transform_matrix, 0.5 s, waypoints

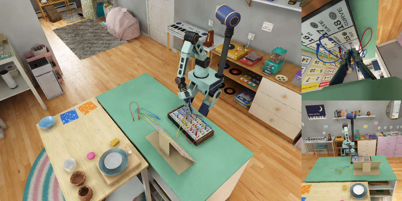R 392 234 106, 12 64 -76, -98 18 0, 8. Base. Camera 1296 1012 1342, -40 -61 -68, -81 59 -6
matrix: -0.139 -0.983 0.120 0.392 -0.743 0.184 0.644 0.234 -0.655 0.001 -0.756 0.106; gripper: 0.008
base: 0.000 0.000 0.000

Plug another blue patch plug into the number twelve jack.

matrix: -0.136 -0.983 0.124 0.390 -0.728 0.184 0.661 0.233 -0.672 0.000 -0.740 0.096; gripper: 0.000
